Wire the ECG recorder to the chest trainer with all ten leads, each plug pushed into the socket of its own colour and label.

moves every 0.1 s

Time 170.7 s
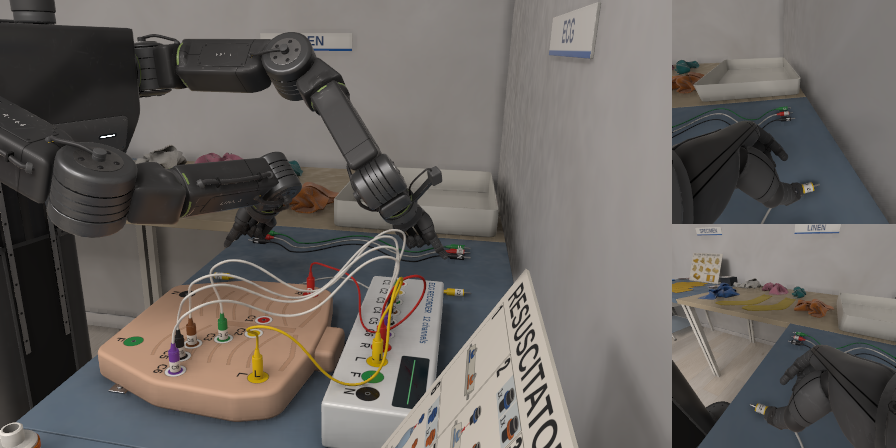C517 R450588496439579507516504599019t513517604i513562605m505536562r492534555l482533550e424542416 L547588484561578490495492400020t513483605i513438605m505464562r492466555l482467550e478509511

R495537510507496508500 L508537502511512492500e496545494
R496530505503498504500 L503530501506506495500e495537496
R497522502 L500522501e496529497
R498513500 L498512501
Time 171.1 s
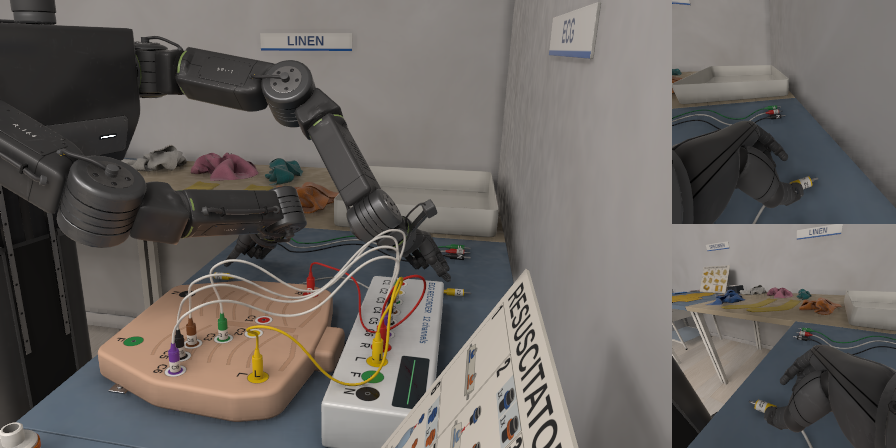C517 R449597498435575509514500599019t513517604i513562605m505536562r492534555l482533550e423548423 L548597484565576491487500401020t513483605i513438605m505464562r492466555l482467550e477521510

L498506500
hold
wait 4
L498498500
R499498499
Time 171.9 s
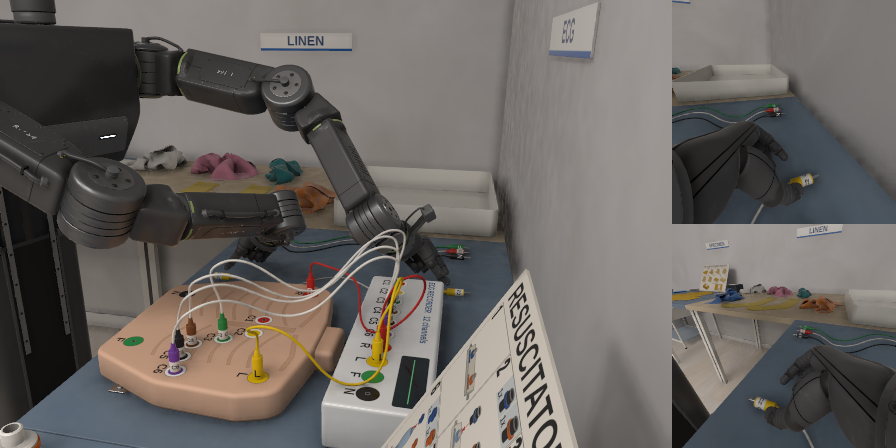C517 R449598498435576509514500599019t513517604i513562605m505536562r492534555l482533550e422549424 L548598484565575491487500401020t513483605i513438605m505464562r492466555l482467550e476523509

hold
hold
R498499500
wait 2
R493510500501499500500t500503500i500498500 L503508498500501500500t500497500i500503500
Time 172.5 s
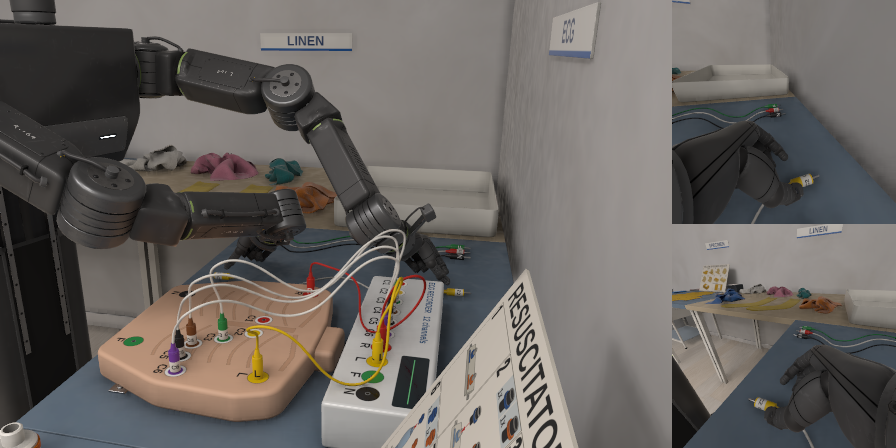C517 R449598498435576509514500599019t513517604i513562605m505536562r492534555l482533550e422549423 L548598484565575491487500401020t513483605i513438605m505464562r492466555l482467550e476522510

R489519501t500505500i500496500 L507517497500502500500t500495500i500505500e492530492
R489523500i500496500 L506521497t500495500e490535492
R493520500t500504500i500496500 L503518499t500495500i500505500
R496513500t500504500i500496500 L500512501t500496500i500505500
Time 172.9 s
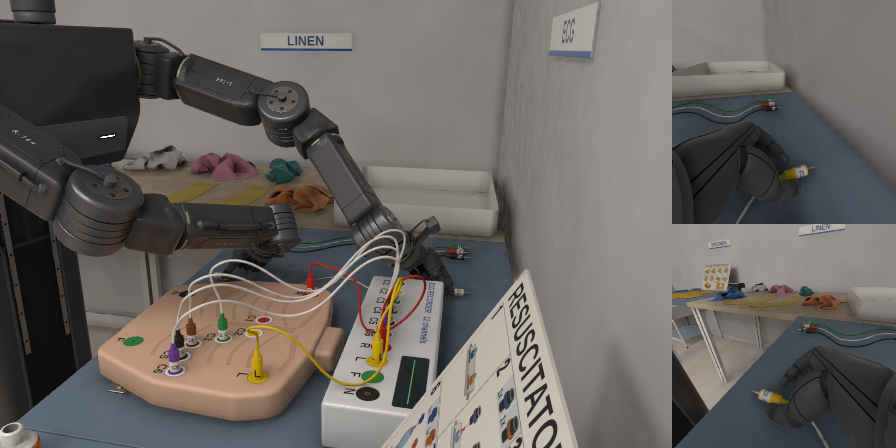C517 R447604498435575509513500599012t513522604i513558605m505536562r492534555l482533550e420552424 L551604483565576490486500401012t513478605i513443605m505464562r492466555l482467550e474531508

Rt500504500i500496500 Lt500496500i500505500
R498502500t500504500i500496500 Lt500496500i500505500
Rt499504500i500495500 Lt499495500i500505500
Rt499504500i500495500 Lt499495500i500506500
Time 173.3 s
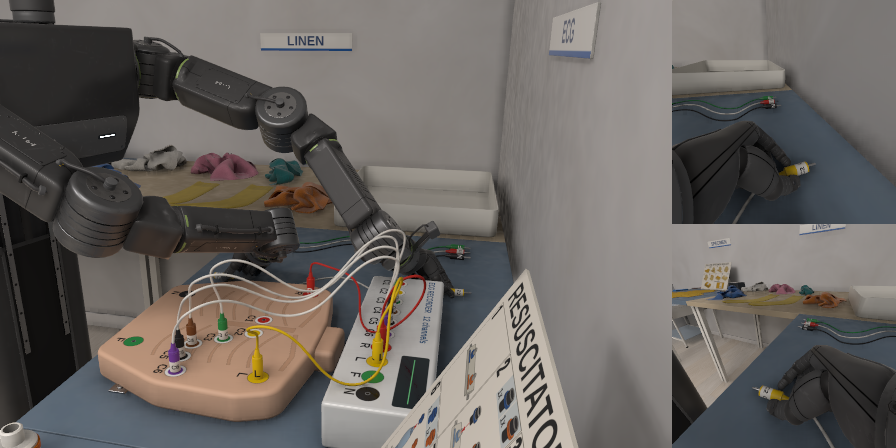C517 R446606498435575509513500599007t514526605i513554605m506536562r492534555l482533550e420553425 L551605484565575490486500401005t513473605i513448606m505464563r492466555l482467550e473532507

Rt498505500i500495500 Lt499495500i500506500
Rt498505500i500494500 Lt499498499i500503499
Rt498505500i500494500 Lt500490496i502510496m500500499r500500499l500500499
Rt499505498i501494498 Lt501483493i503517492m500500497r500500497l500500498
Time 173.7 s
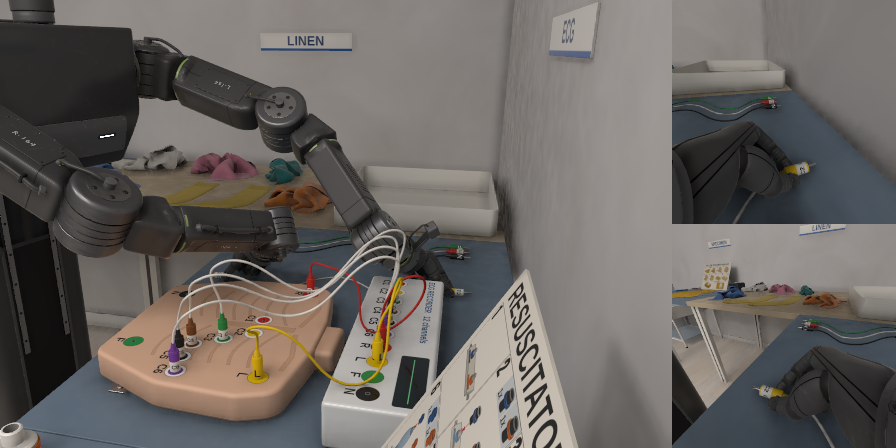C517 R446606499435575509513499599002t514528605i513551607m505536562r492534555l482533550e420553425 L551605484565575490486500401002t513472605i513451606m505463562r492466555l482467550e473532507

Rt500513495i502487495m500500498r500500499l500500499 Lt502478491i504520490l501500498
Rt500519492i503481491m500500497r500500497l500500498 Lt501482493i503517493m500500497l501500498
Rt500517493i502483493 Lt501484494i503515494m500500497r500500498l501499498
R499500499t500516494m500500497l501500498 L499499500t500485495i502514495r500500498
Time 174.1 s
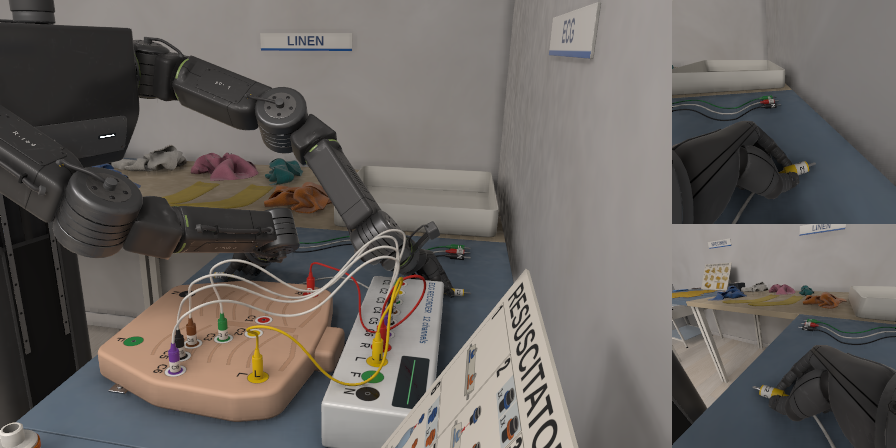C517 R446606499435575509513499599000t514530604i513549605m506536560r492534553l482533548e420553425 L551606484565575490485500401001t514471604i513452605m505463559r492466552l483467547e473532507

R499499499t500515495i503485495m500500497r500500498l501500498 L499498500t500486495i502513495m500500497r500500498l500500498
R499495499t500514495r500500498 L499494500t500487496r500500498l500500498
R499490499i502486495m500500497r500500498l500500498 L499488501i502513495m500500497r500500498
R499478499t500511496i501488495r500500498l500500498 L498477501t500491497i501509497r500500498l500500498
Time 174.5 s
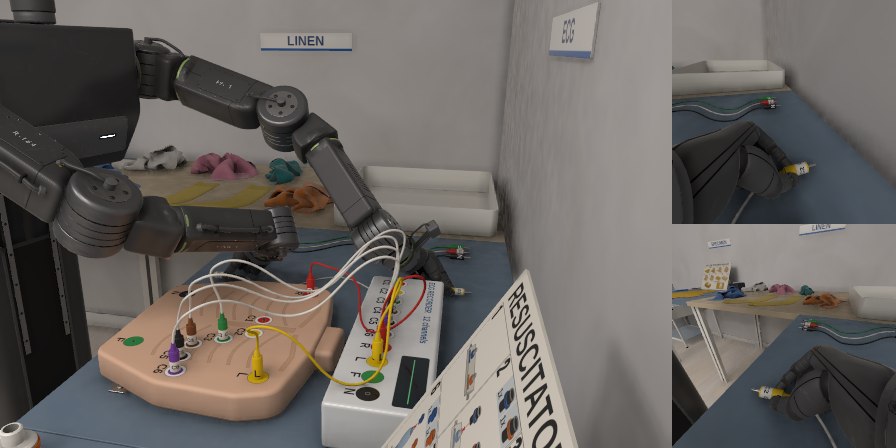C517 R446605498435575509513500599001t513530604i514550606m506537557r492534551l483533546e420553424 L551605484565576490485500401001t513471604i513451605m506463556r492466550l482466545e474531508

R498464497t501507498i500492497m500500497r500500498 L498463501t500495498i501505498r500499498l500499499e511474515
R500454493497502496500t501506499i501493498m500501498r500501498l500501499 L494455501496495503500
R504451487494505489500t501507498m500501499e507468465 L488454501489487509500t501493498r500499500
R507455480491507483500t501509497i501492497 L481459501482480514500t501492498i501507498e508463518
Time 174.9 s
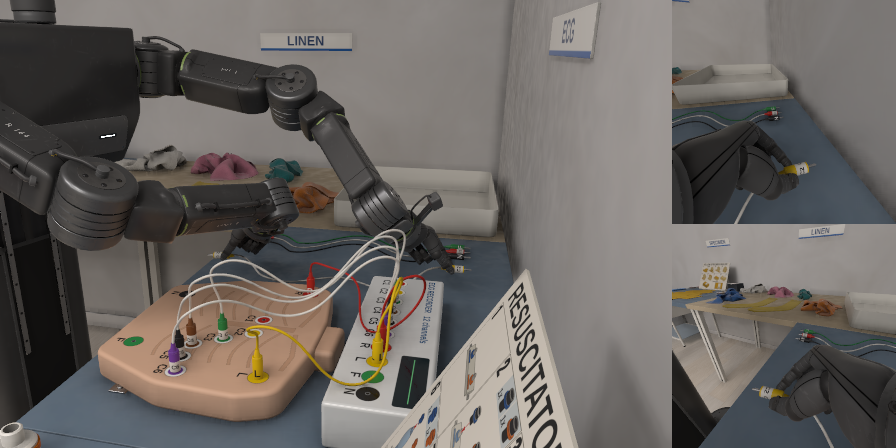C517 R447592497439579508515502599002t513529605i513550606m506537554r492535549l482534544e422546417 L549592484563577490491495401002t513472604i513451605m506463554r492465548l482466544e478521514

R508462475489509480500t502510497i502490497 L477466499478476516500t501491498i501508498m500499500e505463513
R509469470488509479500t502511496i502489496m500500499r499501499l500501499e501473472 L474473497476475517500t501490497i501510497m500499499r499499499e503467509
R509474467488510478500t502512496i502488496e495462462 L473478494476474518500t501489497i502511496l500500499e502473507
R510479464488510478500t501513495i502487495 L473482492475474519500t501488496i502512495e502481508
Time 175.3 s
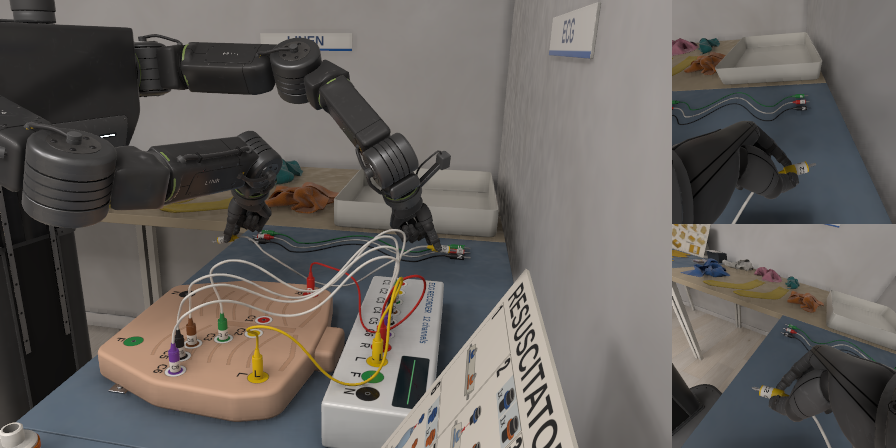C517 R451582488459591502526510596001t514530604i513550606m506538554r491536548l482535544e422535404 L542583483552584485520471406002t513471604i513451605m506462554r491464548l482465544e479509519

R510483461488510478500t501513496r500501499 L473485490475473519500m500500499e501485509
R510486460487509478500 L474487487475473519500i502512496r500500499e501491510
R510487459487509478500 L475488485475473519500l500499500e501496512
R510489458487509478500 L476490483475474519500e501498511
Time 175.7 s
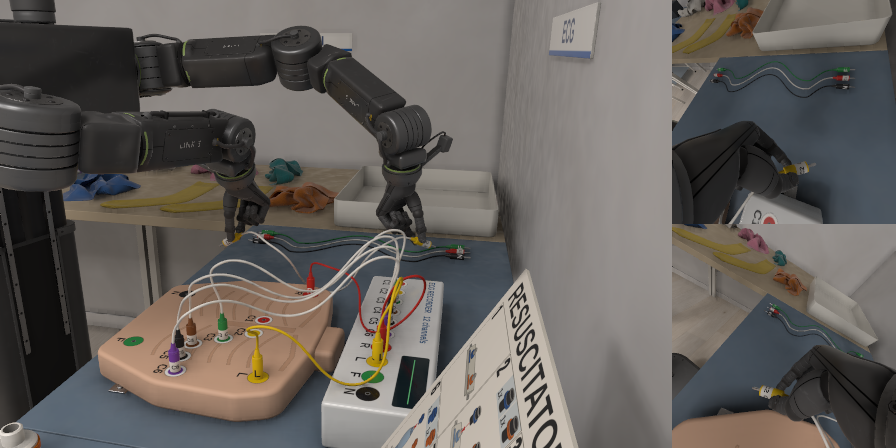C517 R456577475483598492539514591001t514529605i513549606m506538553r491536547l482535543e418522393 L534579479541588475552455428002t513471604i513451605m506462553r491464547l482465543e480505523

R510491457487510478500 L477490481475474519500e501500512
R509492456487510478500 L479490480475474518500
R509493455487510478500 L481489479475473518500
R509494456487509478500 L483490478475473519500
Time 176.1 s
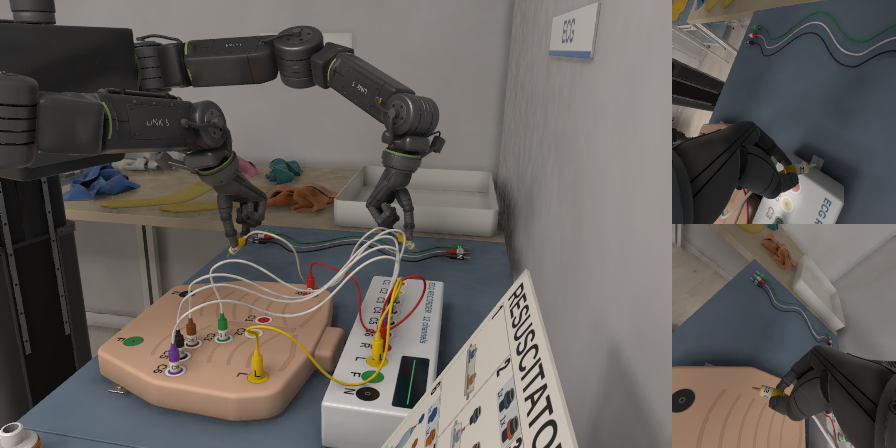C517 R460575460506598479553515583001t514529605i513549606m506538553r491536547l482535543e412516384 L527576472533586461578452460002t513471604i513451605m506462553r491464547l481465543e480505528

R509496456487509478500 L485491478475473519500
R509498457487510477500 L487492477475473519500
R508499458487510477500 L490492477475473518500
R507501459487510477500 L493493477474473518500
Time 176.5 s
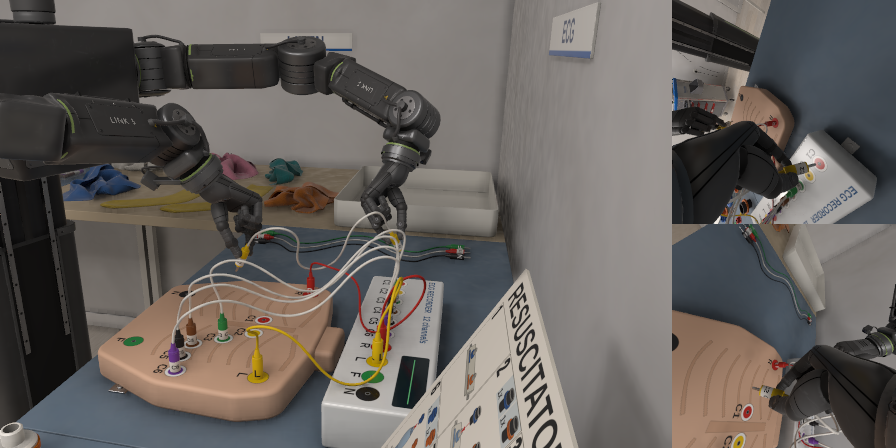C517 R465574445526589464565511575001t514529605i513549606m506538553r491536547l482535543e405517378 L522573464530580448593464497002t513471604i513451605m506462553r491464547l481465543e480509534

R507504461487510477500 L496495478474473518500
R507508464487510478500 L499498479475474518500
R507512468487509478500 L501503481476474518500
R505518475489508481500 L503510485479478515500
